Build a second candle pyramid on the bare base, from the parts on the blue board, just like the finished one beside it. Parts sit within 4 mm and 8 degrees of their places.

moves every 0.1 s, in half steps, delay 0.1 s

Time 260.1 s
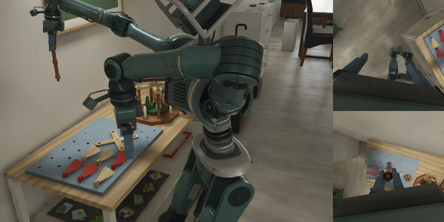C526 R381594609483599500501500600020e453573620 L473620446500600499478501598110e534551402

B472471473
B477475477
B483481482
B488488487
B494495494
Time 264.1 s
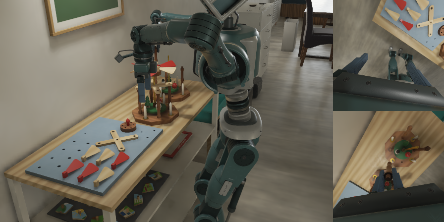C526 R486640746494599516594500535020e560594722 L480620531500600500511500599110e525551473

R595584488498542500500
R579596490500536498500
R560606492500528498500e541510493 Le500500500
R534596496500516500500
R514574498
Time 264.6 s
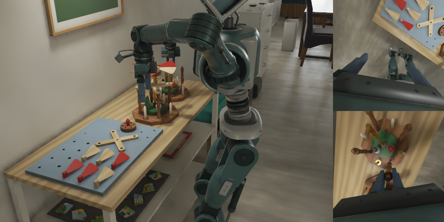C526 R507665743500599516600500504020e579598720 L480620531500600500511500599110e525551473

R504542499
R500514500
hold
hold
hold
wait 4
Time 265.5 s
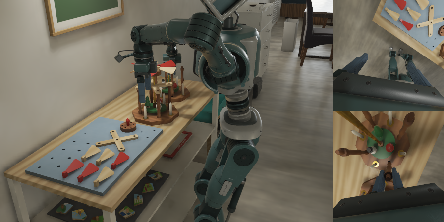C526 R508672743499599517600500503020e579598720 L480620531500600500511500599110e525551473

R498500498
hold
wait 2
R500500502
R501502506
R499504510
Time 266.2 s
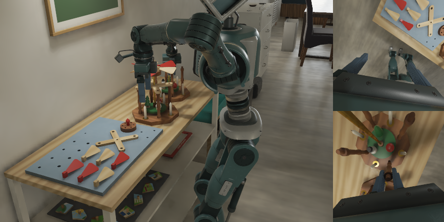C526 R508673743499599517600500503020e579598720 L480620531500600500511500599110e525551473

R500506512
R499508508
R501510504
R500510500
R500510500
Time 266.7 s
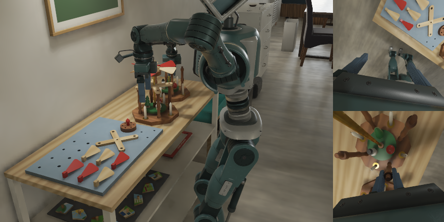C526 R508675745499599517600500503020e578598721 L480620531500600500511500599110e525551473

R500512500
R500512500
R500512500
R500512500
R500512500
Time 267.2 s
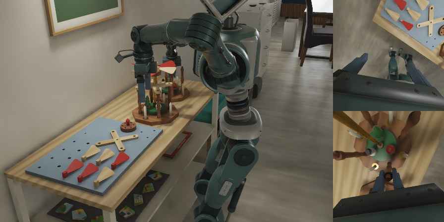C526 R508678745499599517600500503020e577598721 L480620531500600500511500599110e525551473

hold
hold
R500506500
hold
R500500500
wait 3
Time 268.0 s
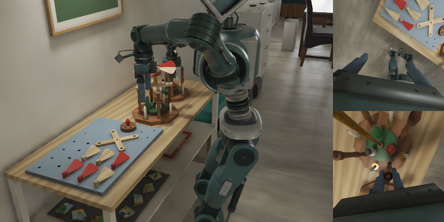C526 R508678745499599517600500503020e576598721 L480620531500600500511500599110e525551473

R500500500500500500513
hold
hold
hold
hold
R500482500
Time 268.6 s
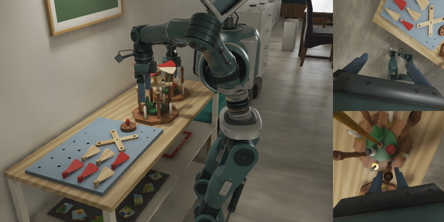C526 R508678745499599517600500503033e576598721 L480620531500600500511500599110e525551473

R500454500500500500514
R498422496
R495398491
R489386479
R481386464500498500500
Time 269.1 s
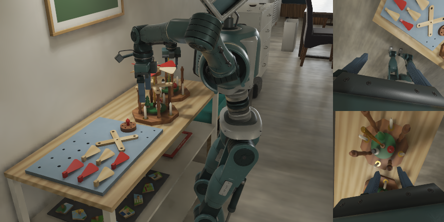C526 R507660744499599517600500503047e580598720 L480620531500600500511500599110e525551473

R473396445500496500500
R465408428498494498500
R457426413498494498500
R451444401498494498500
R446462394498494500500
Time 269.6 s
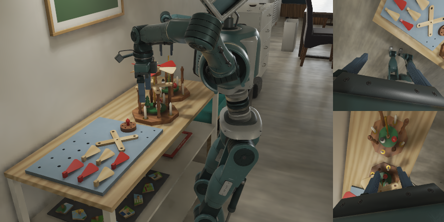C526 R499636726499599516600500507047e574596721 L480620531500600500511500599110e525551473

R446474390498492500500
R445484388498492500500e421482498
R445492388498492500500e414478493
R445496388498492500500e410478487
R445500386498492498500
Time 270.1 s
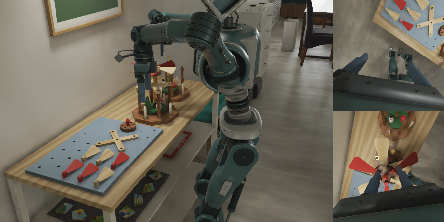C526 R485631697498599515599500514047e554592721 L480620531500600500511500599110e524551473

R445506386498494500500
R445514388498494500500
R446520390498492500500
R446526390498492500500
R448532392498492500500e408494441
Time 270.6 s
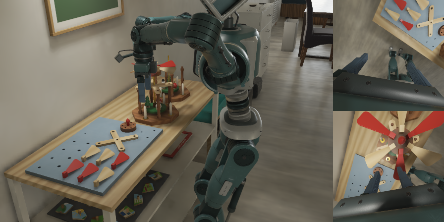C526 R470633667497599514598500521047e528589713 L480620531500600500511500599110e525551473

R448540394498494500500
R448544396498494500500
R451550397498492500500
R453556399498492500500
R453562403498494502500
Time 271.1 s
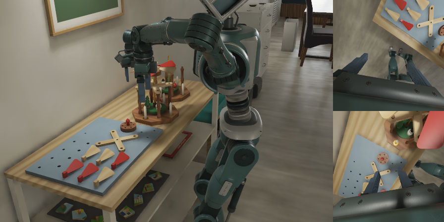C526 R457645639497599513596499527047e505591694 L480620531500600500511500599110e525551473

R454566405498494502500
R454570407498494500500
R457576413498492500500
R460586420498490500500
R465596432
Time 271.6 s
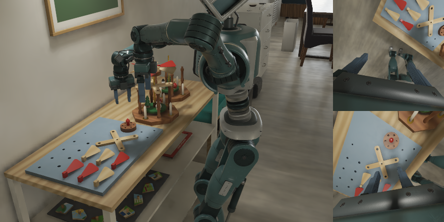C526 R446664614497599512594499533047e491600671 L480620531500600500511500599110e525551473

R471606443
R476614457
R482618470
R490610485
R496592497
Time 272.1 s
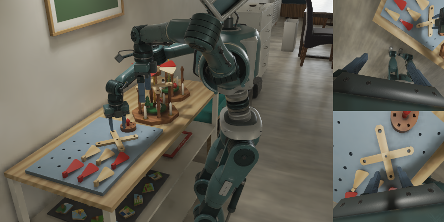C526 R440692601497599511594499534047e489615651 L480620531500600500511500599110e525551473

R496558502
R498526502
hold
hold
hold
hold
